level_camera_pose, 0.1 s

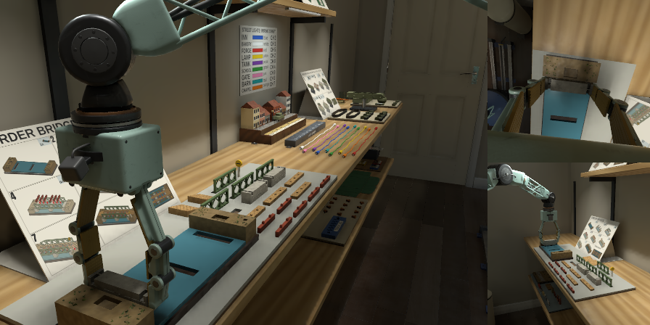R -183 348 531, 0 100 0, -89 0 45, 115. Camera 430, 0 29 96, 100 0 0
R454587383500600500411500545115

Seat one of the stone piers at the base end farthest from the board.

R454588383499600500411499545110
